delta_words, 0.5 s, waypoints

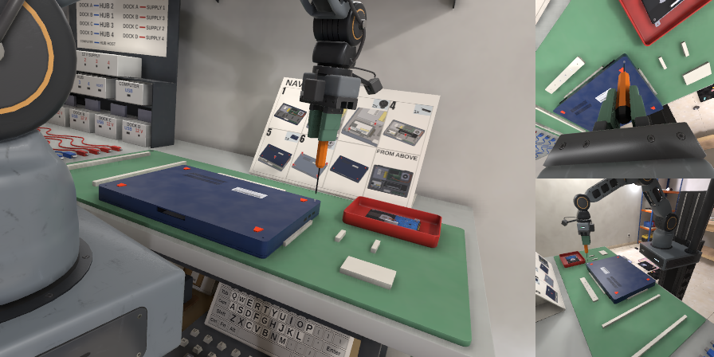R 112 86 662, 0 100 1, 59 1 -81, 18. Base. Camera 257, 3 27 96, 99 -12 0

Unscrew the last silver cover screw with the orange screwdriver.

R away 8 cw 63 close 9 B500500500
